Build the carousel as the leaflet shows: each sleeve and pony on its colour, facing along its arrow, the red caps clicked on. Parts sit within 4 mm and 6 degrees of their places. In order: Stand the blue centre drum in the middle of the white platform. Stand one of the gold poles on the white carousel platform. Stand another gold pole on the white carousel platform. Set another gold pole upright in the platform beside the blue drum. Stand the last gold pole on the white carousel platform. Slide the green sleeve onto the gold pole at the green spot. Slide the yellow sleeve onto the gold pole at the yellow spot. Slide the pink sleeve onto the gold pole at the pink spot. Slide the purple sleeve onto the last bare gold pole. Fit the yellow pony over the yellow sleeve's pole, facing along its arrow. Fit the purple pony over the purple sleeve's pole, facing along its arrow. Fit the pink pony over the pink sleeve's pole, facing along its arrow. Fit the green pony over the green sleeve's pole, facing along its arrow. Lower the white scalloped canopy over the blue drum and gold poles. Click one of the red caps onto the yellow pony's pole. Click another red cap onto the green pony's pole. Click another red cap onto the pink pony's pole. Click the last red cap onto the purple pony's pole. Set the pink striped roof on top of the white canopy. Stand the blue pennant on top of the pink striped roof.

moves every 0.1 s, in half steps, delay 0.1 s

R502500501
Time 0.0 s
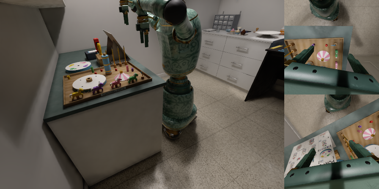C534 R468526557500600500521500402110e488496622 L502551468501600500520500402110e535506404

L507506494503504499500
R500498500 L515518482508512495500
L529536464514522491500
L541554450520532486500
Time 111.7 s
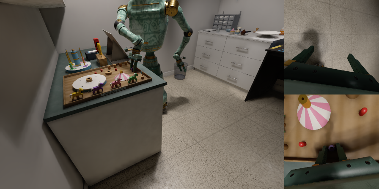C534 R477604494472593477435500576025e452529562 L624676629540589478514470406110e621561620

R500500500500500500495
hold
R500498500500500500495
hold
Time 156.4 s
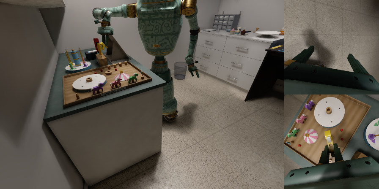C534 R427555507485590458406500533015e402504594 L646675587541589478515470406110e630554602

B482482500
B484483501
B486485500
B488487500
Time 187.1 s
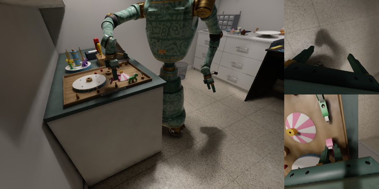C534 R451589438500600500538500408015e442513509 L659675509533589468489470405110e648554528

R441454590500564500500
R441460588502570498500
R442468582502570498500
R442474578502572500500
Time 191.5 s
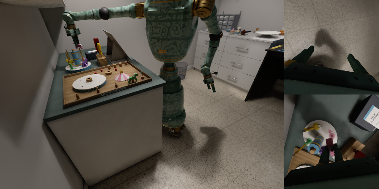C534 R354561550500600499534501594015e423505571 L659675509533589468489470405110e648554528

R500504500
R500500500
hold
hold
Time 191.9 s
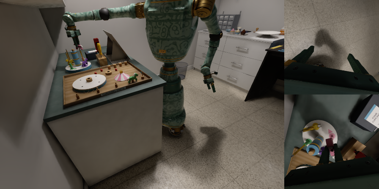C534 R354562550500600499534501594015e423506571 L659675509533589468489470405110e648554528

R500506500
R500514500
R502524500
R502530500
R500540500
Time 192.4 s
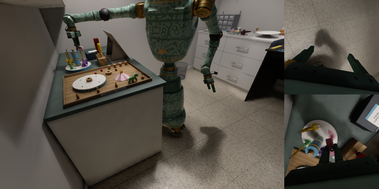C534 R354565550501600499534501594015e423507571 L659675509533589468489470405110e648554528

R500548498
R500556500
R502558502
R502550500
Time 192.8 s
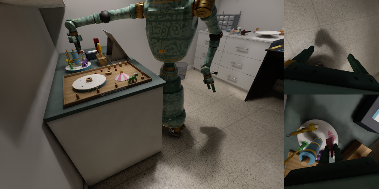C534 R354575550501600499534501594015e423512569 L659675509533589468489470405110e648554528

R500536500
R500518500
hold
hold
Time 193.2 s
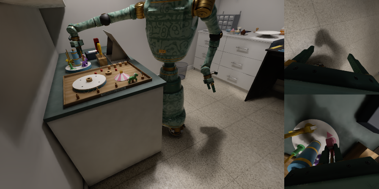C534 R354584550501600499534501594015e423516566 L659675509533589468489470405110e648554528

hold
R502498498
hold
R504498498
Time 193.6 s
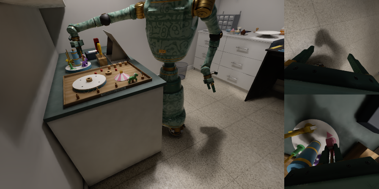C534 R354584550501600499534501594015e423515567 L659675509533589468489470405110e648554528

hold
hold
R502500500
hold
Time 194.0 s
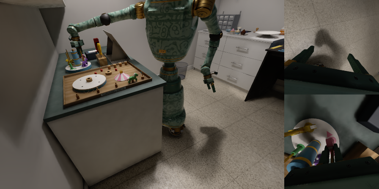C534 R355584550501600499534501594015e424515568 L659675509533589468489470405110e648554528

hold
R500498500500500500516
hold
hold
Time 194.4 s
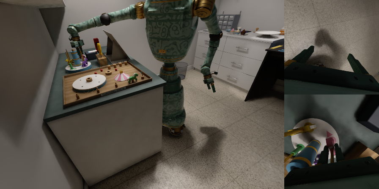C534 R355584550501600499534501594031e424515569 L659675509533589468489470405110e648554528

hold
R500496500
R500480500
R502460500
R502446500
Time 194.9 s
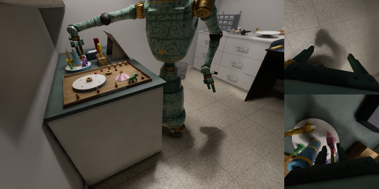C534 R355582550501600499534501594031e423514569 L659675509533589468489470405110e648554528

R502440500
R500440498
R502440498
R507438495500494498500
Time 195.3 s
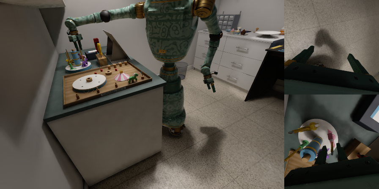C534 R355570550500600499534501594031e423509573 L659675509533589468489470405110e648554528

R520440486500488498500
R547458461498474496500
R578482441499460494500
R593504429499446492500
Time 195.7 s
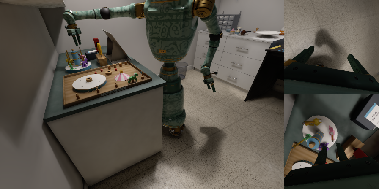C534 R361558545502600499521501598031e425504581 L659675509533589468489470405110e648554528

R597516427499438490500
R593520431501432488500
R588522436502430486500
R584522440501428488500e492498479
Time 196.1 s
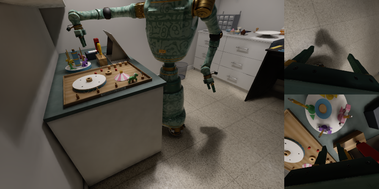C534 R379561532507600501483500598031e426505583 L659675509533589468489470405110e648554528

R579520443503430488500
R573518446505430491500
R571518448507430491500
R566518450507430491500
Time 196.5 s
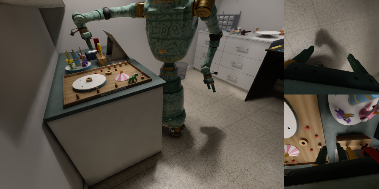C534 R397565519511599511432500573031e424505576 L659675509533589468489470405110e647554528

R564516451507430493500
R564516453509430495500
R562514455509430495500
R560514455509430495500
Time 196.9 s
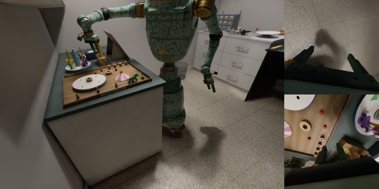C534 R409568511508598521407500537031e423506569 L659675509533589468489470405110e647554528

R556514454508432497500
R556516454510432501500
R556514452510430501500
R558514451510430501500
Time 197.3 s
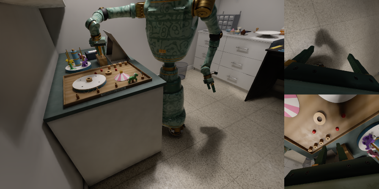C534 R421572501496596529401500488031e422505557 L659675509533589468489470405110e647554528

R556514450508432503500
R556516450507432505500
R559516449507430505500
R561516445507430507500
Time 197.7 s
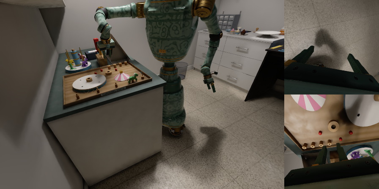C534 R432575491479593529419500441031e424504542 L659675509533589468489470405110e647554528

R561514443505430507500
R563516441503432506500
R568518438503430508500
R570518434501430508500
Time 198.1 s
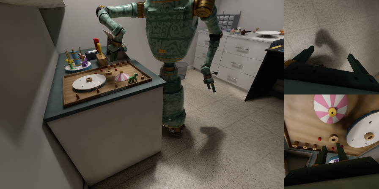C534 R447579478460590516464500407031e432503523 L659675509533589468489470405110e647554528

R577518429501430508500
R584520423499432508500
R588522420499434508500
R590522422497440508500
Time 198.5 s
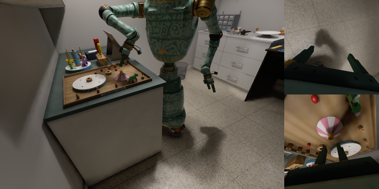C534 R461583465452587497507501400031e440503511 L659675509533589468489470405110e647554528

R587520426497450506500
R571516442498464504500
R549510460498478502500e542500467
R525506479498490500500e522494483
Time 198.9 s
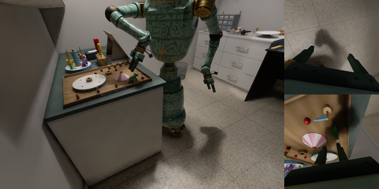C534 R480587449452585478544501410031e455505497 L659675509533589468489470405110e647554528

hold
hold
hold
hold
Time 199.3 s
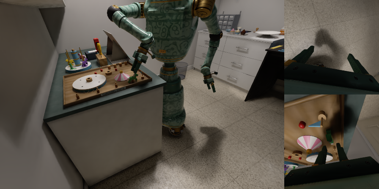C534 R482588447453585476546500411031e456505496 L659675509533589468489470405110e648554528

hold
R498500500
hold
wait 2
R500524502500500500508
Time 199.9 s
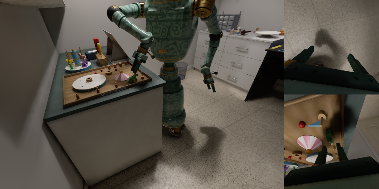C534 R482588447453585476546500411031e456505496 L659675509533589468489470405110e648554528

R498546502500498500500
R498554502
R500548502
R500530502
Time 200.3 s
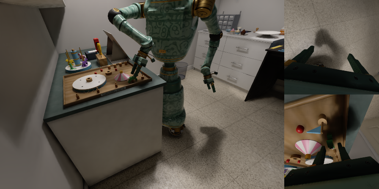C534 R482596448453585476547500412039e457512496 L659675509533589468489470405110e648554528

hold
hold
hold
R500500500500500500494
hold
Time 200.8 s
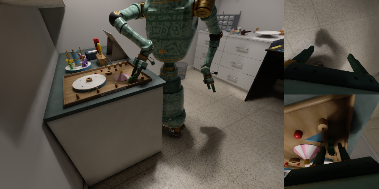C534 R481599448453585475547500412039e457513496 L659675509533589468489470405110e648554528

hold
R500498500500500500494
hold
R500498500500500500494
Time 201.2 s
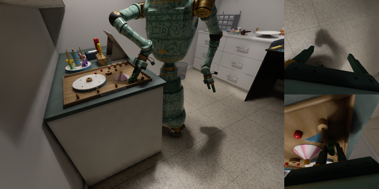C534 R481599448453585475547500412027e457513496 L659675509533589468489470405110e648554528

hold
R500500502500500500494
hold
R500500500500500500494
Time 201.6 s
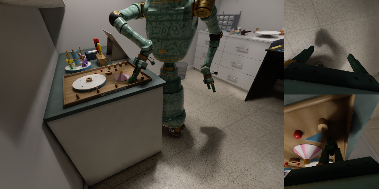C534 R481599448453585475547500412016e457513496 L659675509533589468489470405110e648554528

hold
hold
R502490500
R502470502
R500446502
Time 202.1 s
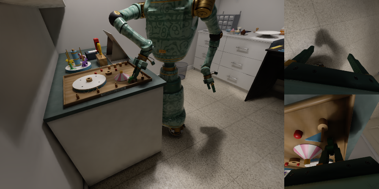C534 R482598448453585475547500412016e457511496 L659675509533589468489470405110e648554528

R500426500500502500500
R500408500500506500500
R500392500500510500500e491428511
R494382503500512500500e488428517
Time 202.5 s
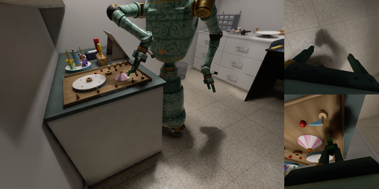C534 R482584448453585476546500411016e455501497 L659675509533589468489470405110e648554528

R485380508500512500500
R468390518500514500500
R444402530502516502500
R421424541502516502500
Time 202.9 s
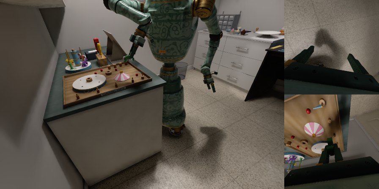C534 R477558450451585480537499407016e450482505 L659675509533589468489470405110e648554528

R404452547500518500500
R393474552500518500500
R391490555500518500500
R390496557500520502500e448506580
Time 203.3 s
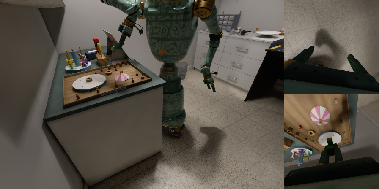C534 R460549459449585485527499404016e441478517 L659675509533589468489470405110e648554528

R390500557500520502500
R391500555502520502500
R391500555502520500500
R391500555500522500500
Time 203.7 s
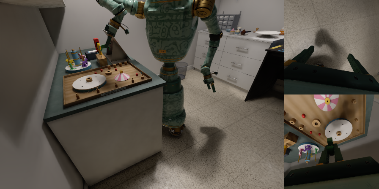C534 R434549471447585493512500401016e430479538 L659675509533589468489470405110e648554528

R390500557500522502500
R390500557500520502500
R391500555500520502500
R393500556500520502500
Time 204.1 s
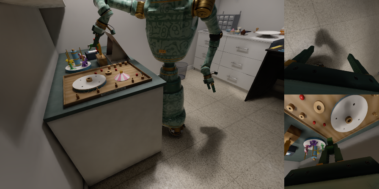C534 R414549481447585500499499400016e426481549 L659675509533589468489470405110e648554528

R393498556500518502500
R393498556500518502500
R393498556502516502500
R393500554502516502500
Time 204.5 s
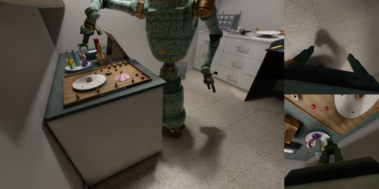C534 R392549493447585507485499401016e425485559 L659675509533589468489470405110e648554528

R393500554500516502500
R393500554500514502500
R393500554500512502500
R393504554500512502500
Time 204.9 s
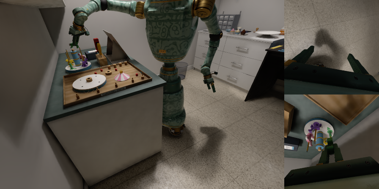C534 R369549504448584513474500403016e424488563 L659675509533589468489470405110e648554528

R397510550500510502500
R417520540500508502500
R442528527
R470524515
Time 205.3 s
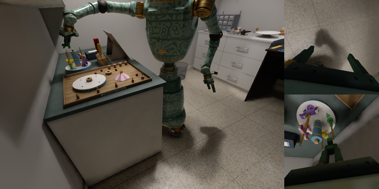C534 R347553515449584517466499406016e423494558 L659675509533589468489470405110e648554528

R490512503500500502500
hold
hold
hold
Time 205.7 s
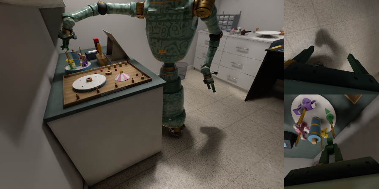C534 R345555516449584518466499406016e423495557 L659675509533589468489470405110e648554528

hold
R501504490
R500510480500500498500
R500520480
R501526488498500498500
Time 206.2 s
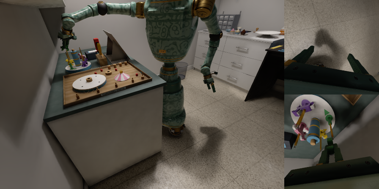C534 R345556514449584518466499406016e423496555 L659675509533589468489470405110e648554528

R502522496
R500514500
R500514500
R500516500
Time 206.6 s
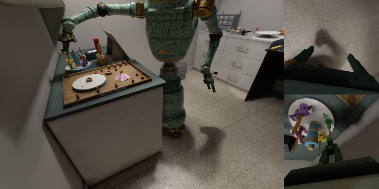C534 R345561512450585517466499406016e423498553 L659675509533589468489470405110e648554528

R502512498
hold
hold
hold
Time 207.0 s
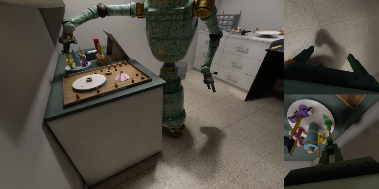C534 R345563512450585517466499406016e423499553 L659675509533589468489470405110e648554528

R500498502
hold
R500498502
R500498502
hold
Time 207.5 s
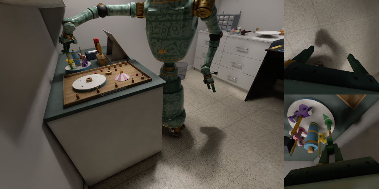C534 R345563512450585517466499406016e423499553 L659675509533589468489470405110e648554528

hold
hold
R502506500
R502514500
R500524500
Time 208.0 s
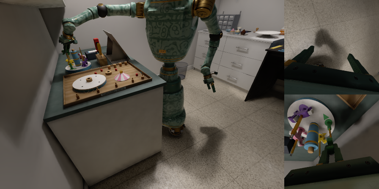C534 R345564513450585517466499406016e423500553 L659675509533589468489470405110e648554528

R500532500
R500540500
R500548500
R500558500
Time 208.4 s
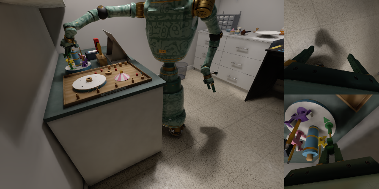C534 R345573513450585517466499406016e423504551 L659675509533589468489470405110e648554528

R500562500
R502552500
R502536502
R500524502
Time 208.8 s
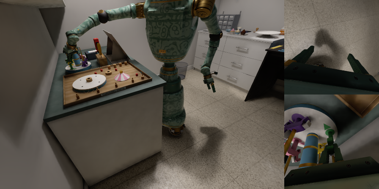C534 R345584513450585517466499406016e424510548 L659675509533589468489470405110e648554528

R500516500
R500508498
hold
hold
